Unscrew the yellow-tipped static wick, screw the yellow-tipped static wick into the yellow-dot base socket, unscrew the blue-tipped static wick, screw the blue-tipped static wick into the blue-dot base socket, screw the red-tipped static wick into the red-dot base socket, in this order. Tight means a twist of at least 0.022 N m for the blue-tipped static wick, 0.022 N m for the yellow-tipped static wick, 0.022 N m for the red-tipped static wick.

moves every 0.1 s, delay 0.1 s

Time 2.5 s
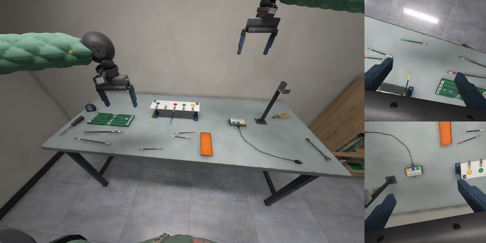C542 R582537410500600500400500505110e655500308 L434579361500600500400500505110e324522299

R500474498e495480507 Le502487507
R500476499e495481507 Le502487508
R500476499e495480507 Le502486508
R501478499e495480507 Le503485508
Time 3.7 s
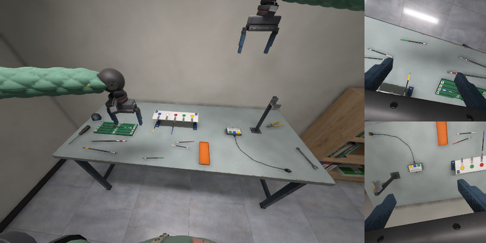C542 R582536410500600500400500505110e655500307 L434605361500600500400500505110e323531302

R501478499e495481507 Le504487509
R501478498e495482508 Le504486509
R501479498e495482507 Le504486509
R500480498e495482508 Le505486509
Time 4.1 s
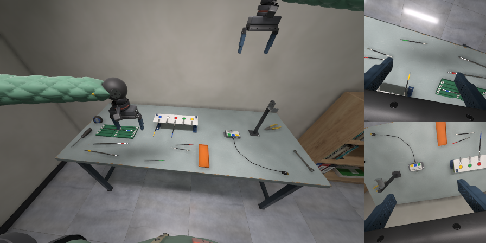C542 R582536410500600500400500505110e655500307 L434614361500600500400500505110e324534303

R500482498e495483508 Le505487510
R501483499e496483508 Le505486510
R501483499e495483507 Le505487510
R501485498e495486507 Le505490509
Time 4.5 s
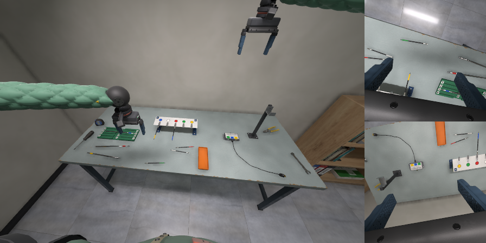C542 R582538410500600500400500505110e656502307 L434621361500600500400500505110e324538304

R500486498e495489508 Le504492508
R501487498e495491508 L501497498
R501488498e494492508 Le505493508
R501490498e494494507 Le504495508
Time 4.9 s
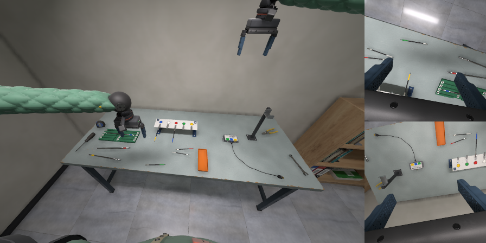C542 R582538410500600500400500505110e656501307 L434627361500600500400500505110e325539306

R500491499e494494508 Le504496507
R500492499e494495508
R501494498e495497507 L500498499
R501495498
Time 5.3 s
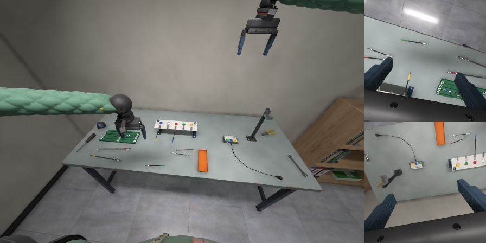C542 R582538410500600500400500505110e656500307 L434629361500600500400500505110e325540306

hold
hold
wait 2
L502499499500500499500
L505501498500500498500
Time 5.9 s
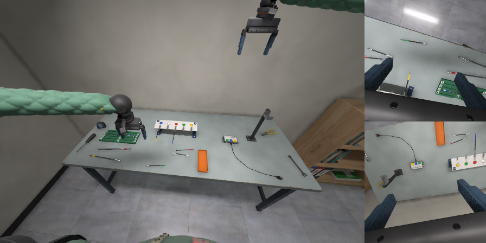C542 R582538410500600500400500505110e656500307 L434629361500600500400500505110e325540306

L509503498500500496500
L512505498499501494500
L516507498499501492500e505503509
L520509498499501490500e506505510
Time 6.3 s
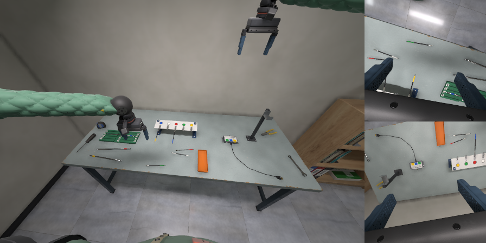C542 R582538410500600500400500505110e656500307 L438632361508600499401508506110e325542307

L523510498499501488500e505508509
L525511498499500486500e503512507
L528509498500500484500e504513507
L530509499500500482500e502513506
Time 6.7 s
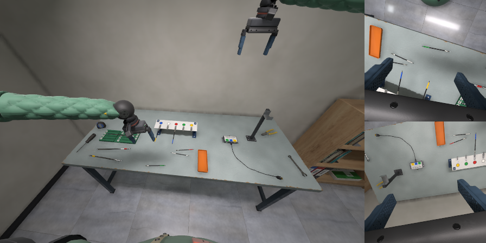C542 R582538410500600500400500505110e656500307 L449637360527596497404527506110e325545308

L532509500500499481500e503516507
L534508502501497480500e504515508
L534507503502496479500e504519507
L533505505502495478500e504520507
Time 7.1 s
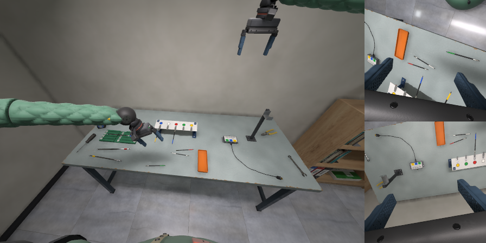C542 R582538410500600500400500505110e656500307 L462641361552585499415552504110e326551310

L530503507503494478500e504518506
L528502510504492478500e505521506
L525500513504490478500e504522505
L522500515505488478500e505524505
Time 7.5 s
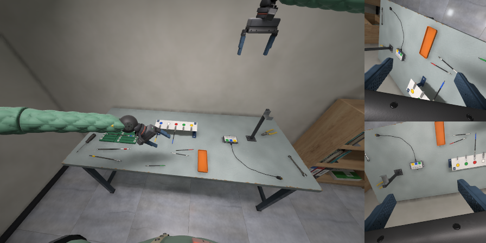C542 R582538410500600500400500505110e656500307 L474643366575565509435576498110e327558311

L517499518506487479500e503524503
L512499519506486481500e503526502
L507500521506484482500e504527502
L501502523507481483500e504531500
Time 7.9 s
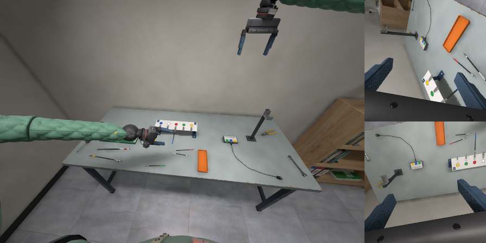C542 R582538410500600500400500505110e656500307 L479643373586544526456589495110e327563311

L495502523507480484500e504530499
L489505522507480487500e504528499
L484507521507480489500e504526499
L479509520506479490500
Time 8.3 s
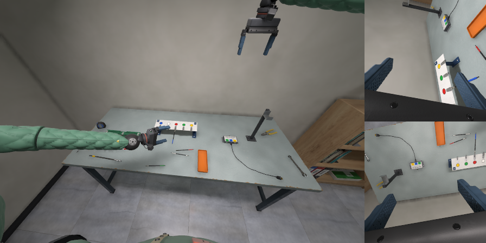C542 R582538410500600500400500505110e656500307 L475646384581521555479598495110e328575309

L475511518506478492500
L472512515506478494500
L471513512505479495500
L469514510504480496500
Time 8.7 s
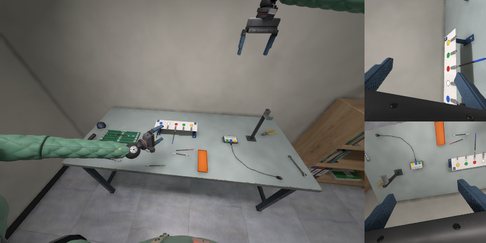C542 R582538410500600500400500505110e656500307 L464651391562508578490599498110e328584307

L469514507504481498500
L469514504504482499500
L471514501503483500500e505514501
L472513499502484500500e505512502
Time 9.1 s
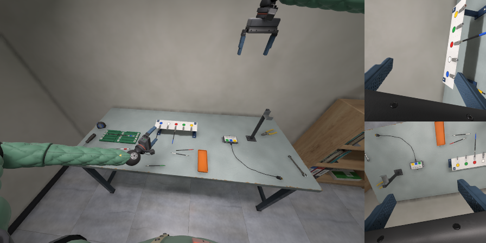C542 R582538410500600500400500505110e656500307 L451657394541503591492600500110e328590305

L476511498502487500500e505510502
L478510497502488501500
L482508497501490501500
L486506497501492501500
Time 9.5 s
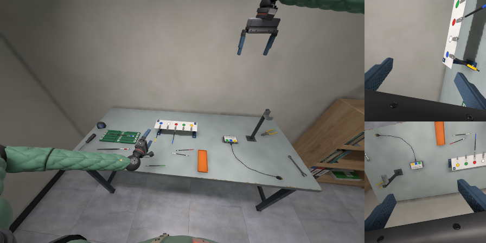C542 R582538410500600500400500505110e656500307 L442662393525501597491600501110e329593303

L491503497501495501500
L494501498501497500500
L498500499500498500500
hold
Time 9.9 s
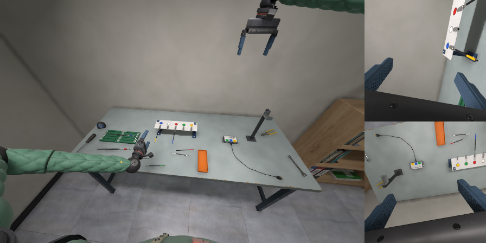C542 R582538410500600500400500505110e656500307 L439664393520501598491600501110e329594303

hold
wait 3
L500497498
hold
L500497498
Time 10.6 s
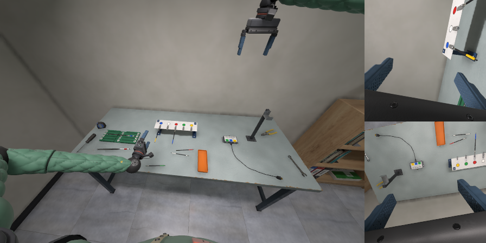C542 R582538410500600500400500505110e656500307 L439664393519501598491600501110e329594303

L501498498
hold
L501500498
L502511493
L505527487500500500480
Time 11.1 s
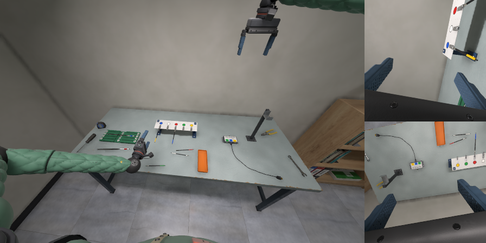C542 R582538410500600500400500505110e656500307 L439663393519501598491600501110e329594303

L509543490e519527513
L512551499500500500461e526531519
L512547519e531529525
L512537537500500500480e532523527
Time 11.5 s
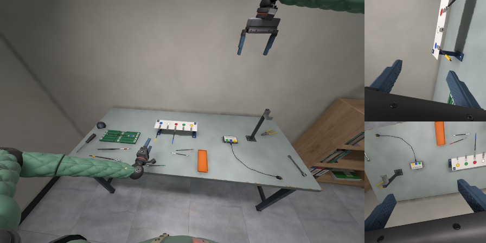C542 R582538410500600500400500505110e656500308 L443682391520501598491600501070e338606309

L510522547e529514527
L508510545e525508524
L505502536e519503519
L503499525
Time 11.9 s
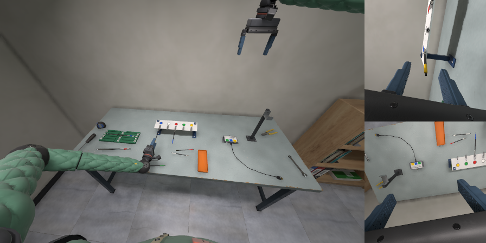C542 R582538410500600500400500505110e655500307 L447690407520500598491600501050e345610315

L501498513
L500498504
hold
R499499499 L500499499
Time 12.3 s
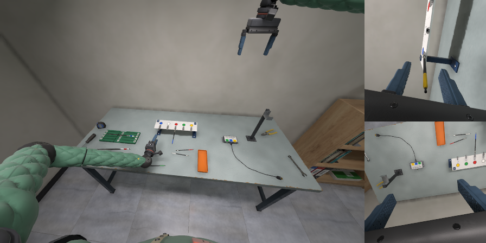C542 R582538410500600500400500505110e656500307 L447691414520501598491600501050e348610318

hold
hold
hold
L499499499
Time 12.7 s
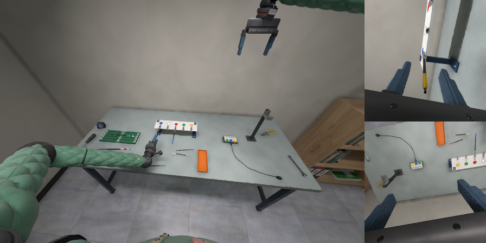C542 R582538410500600500400500505110e656500307 L448691414520501598491600501050e348610318

hold
hold
hold
L500498504500500500484
L501498509500500500472
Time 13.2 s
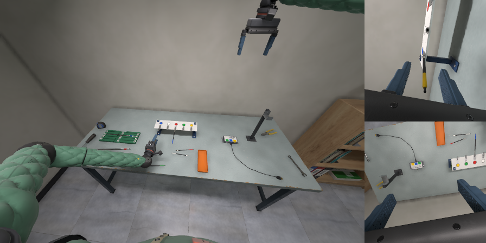C542 R582538410500600500400500505110e656500307 L447691414520501598491600501050e348610318

L501498511
L501498509500500500493
L501498506
L501498504
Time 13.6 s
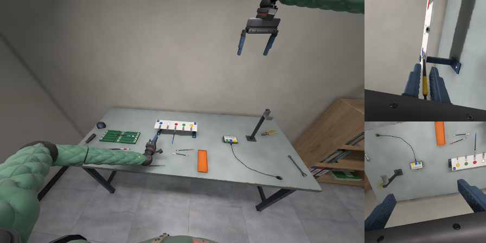C542 R582538410500600500400500505110e656500307 L448691419519501598491600501016e349610320

hold
hold
L500498499500500500484
hold
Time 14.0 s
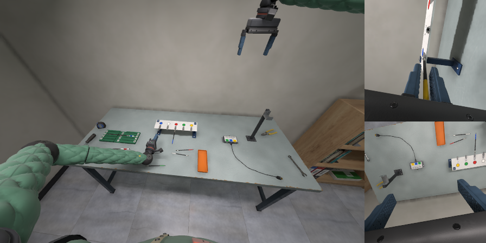C542 R582538410500600500400500505110e656500307 L448691420519501598491600501016e350610320

hold
hold
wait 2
L500498499498500478500
L500498499496500455500e504518492
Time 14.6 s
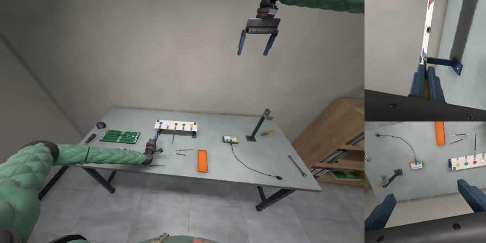C542 R582538410500600500400500505110e656500307 L448691420519501598493600501005e349611319

L500497499494500444500
L500497499494500443500e505521490
L499497499494500441500
L499497499494500441500e507521490
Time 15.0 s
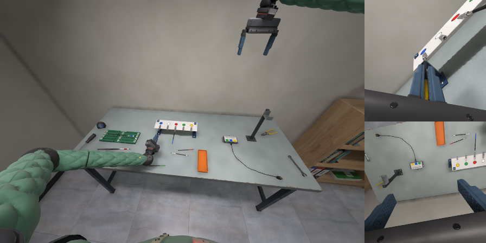C542 R582538410500600500400500505110e656500307 L448690420517494598566575493005e350619313

L499497499494500440500
L498497500494500439500e507520490
L498498500494500439500
L498498500494500438500e507519489
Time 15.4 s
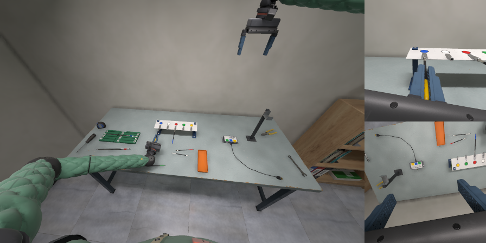C542 R582538410500600500400500505110e656500307 L447690420511491599599498489005e351627308

L498498500494500438500
L497498500493500438500e506517489
L497499500494500438500
L498499500494499438500e505516488
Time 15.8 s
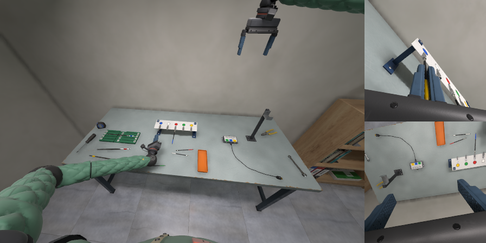C542 R582538410500600500400500505110e655500307 L447690420505495600561421493005e352634301

L498499500494499439500
L498500500494500439500e504514487
L498500499493500437500
L498500499493499438500e504515485
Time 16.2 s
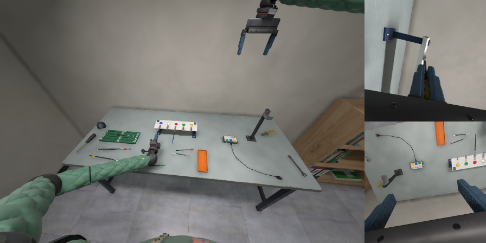C542 R582538410500600500400500505110e655500307 L447690420503502600477403503005e352640294

L499500499494499438500
L499500499494500439500e506516483
L499500499493500438500
L500500499493500438500e509518480
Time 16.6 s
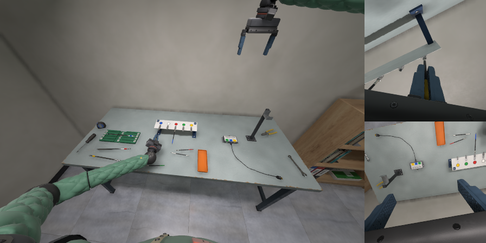C542 R582538410500600500400500505110e655500308 L447691420508508599411456510005e352646286

L500500499493499439500
L500499499493500440500e514522479
L500499499495500454511
L500499499497500475500
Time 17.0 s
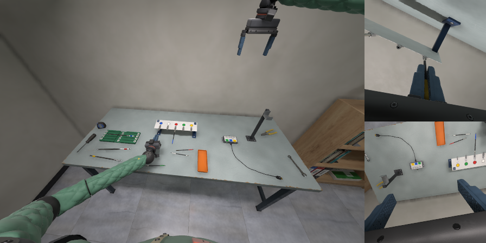C542 R582538410500600500400500505110e655501308 L448691420514508599405530511005e355652278

hold
hold
L500499499500500500500
hold
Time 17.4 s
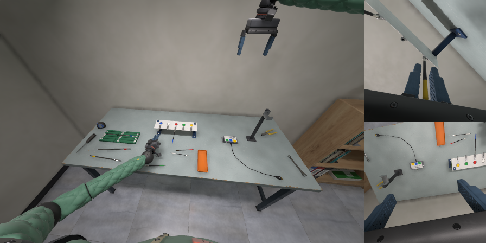C542 R582538410500600500400500505110e655501307 L447691420516507598414551510016e357655274

L500499498
hold
hold
hold
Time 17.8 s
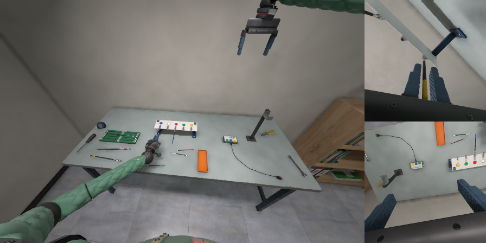C542 R582538410500600500400500505110e655501307 L447691420516507598415551510016e357655274

L500499499502500523500e497491518
L499499499505500546500
L498498500506500558500e493479531
L498499499506500558500
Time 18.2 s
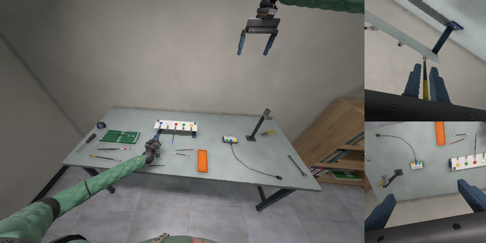C542 R582538410500600500400500505110e655500308 L447691420512508599401512511016e353649281

L498497500506500558500e498483529
L499498499506500557500
L499497500506500558500e502487525
L499498499506500558500
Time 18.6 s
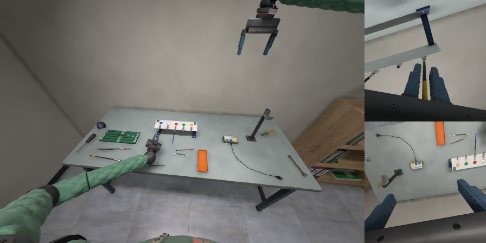C542 R582538410500600500400500505110e655500307 L447691420505506600425434508016e352642291

L499497499506500557500e504488523
L500498499506500558500
L500497499506500558500e505488522
L500497499506500559500
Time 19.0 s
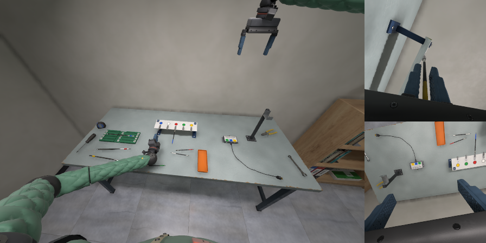C542 R582538410500600500400500505110e655500307 L447690420503500600498400500016e352637298

L500496499507500558500e504487520
L501498499506500557500e504488520
L501497499506500558500
L501498499506500559500e503487518
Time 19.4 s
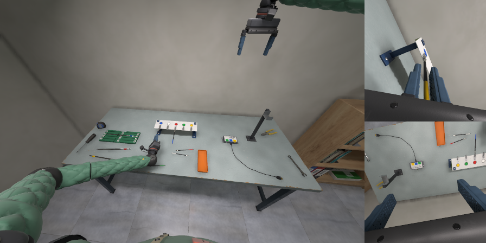C542 R582538410500600500400500505110e655500307 L447690420505494600573432492016e351631305

L500498499506500558500
L501498499506500558500e502484518
L501499499506500558500
L501499499506500558500e502483517
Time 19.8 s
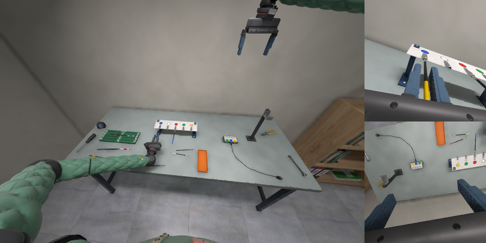C542 R582538410500600500400500505110e656500307 L447690420512491599599509489016e350624310

L501499499506500557500
L501499499506500557500e502482517
L501500499506500558500
L501499500506501554484e503481518
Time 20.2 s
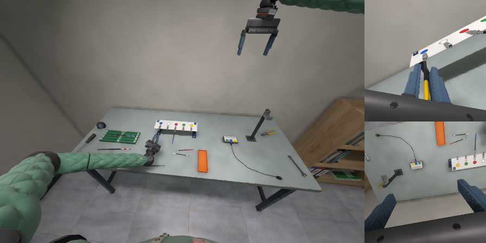C542 R582538410500600500400500505110e656500307 L448690420517494598561579494016e350616316

L501499499503501535500
L500498499501500514500
hold
hold
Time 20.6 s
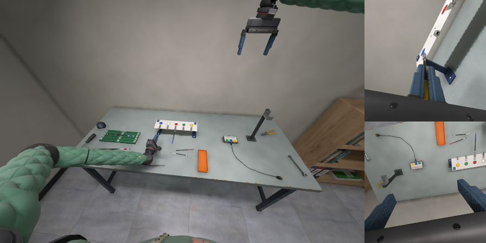C542 R582538410500600500400500505110e656500307 L448690420520498598523597497005e349612318

hold
L500498499500500496500
L500498499498500476500
L499497499495500455500
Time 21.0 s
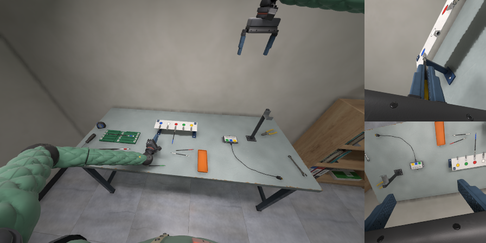C542 R582538410500600500400500505110e656500307 L448690420520497598535594496005e349614317

L499497499494500444500e506522490
L499497499494499441500
L499497499493499440500e507521490
L498498499494500439500
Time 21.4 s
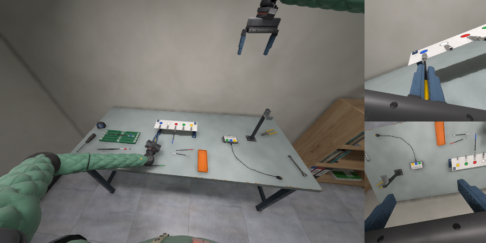C542 R582538410500600500400500505110e656500307 L448690420514492599592537490005e350622311

L498498499494500439500e508520490
L498498499493500438500
L498498499493500439500e506517490
L498499499494500438500
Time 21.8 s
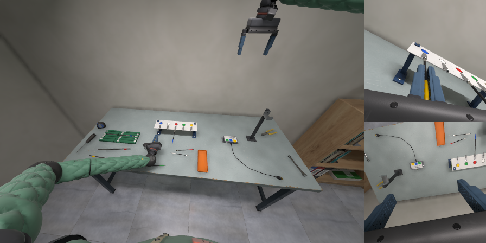C542 R582538410500600500400500505110e655500307 L447690420508492599592461490005e351628307

L498499499494500439500e505516488
L498499499494500439500
L498500499493500438500e504515487
L498500499493500438500
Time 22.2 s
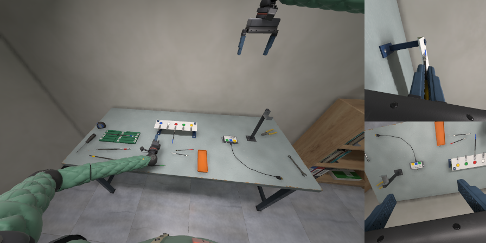C542 R582538410500600500400500505110e655500307 L447690420503497600528404497005e352635301

L498500499494500439500e504514486
L499500499494500438500
L499500499494500439500e504515484
L499500499494500438500
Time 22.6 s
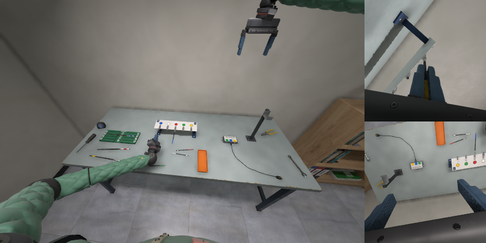C542 R582538410500600500400500505110e655501308 L447691420505505600436424507005e352642292

L500500499493500438500e506517482
L500499499494500439500e508518481
L500499499494500439500
L500499499494500439500e512522478
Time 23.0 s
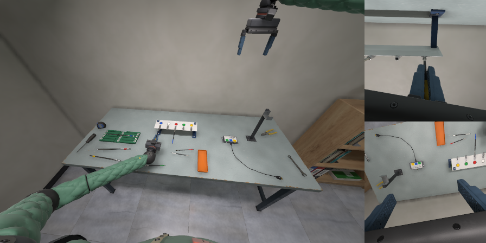C542 R582538410500600500400500505110e655501308 L447691420512509599401501512005e353649282

L500499499494499440500
L500498499494500441511e519526476
L500498499495500457500
L500499499498499478500
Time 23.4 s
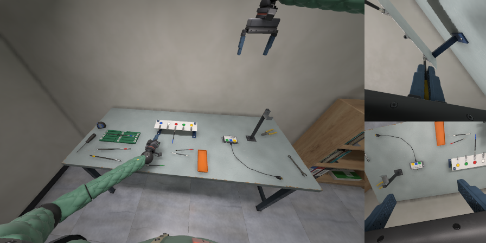C542 R582538410500600500400500505110e655500308 L448691420518506598431572508015e358657272

hold
L500499498500500500500
hold
hold
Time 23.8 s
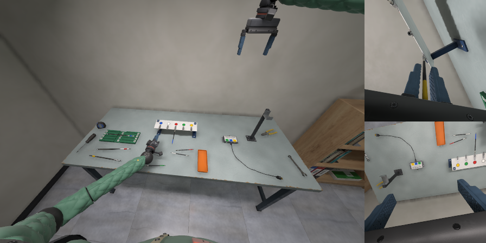C542 R582538410500600500400500505110e655500307 L447691420518506598434575507016e359658270

hold
hold
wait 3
L501498500
hold
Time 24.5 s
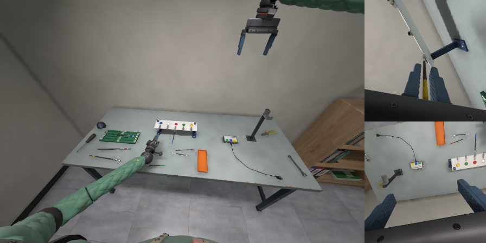C542 R582538410500600500400500505110e655500307 L448691420518506598434575507016e359658271

hold
hold
L499499499503500523500e495490517
L499499499505500546500
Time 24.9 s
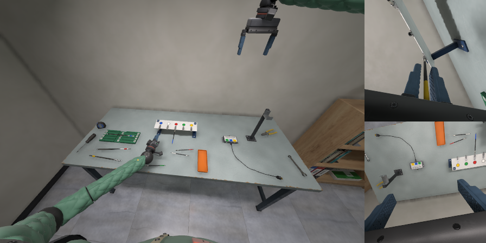C542 R582538410500600500400500505110e655500307 L448691420518506598432573507016e358657272

L498499500506500558500e488476533
L498500499506500559500
L497499499507500562500e494479531
L498499499506500560500
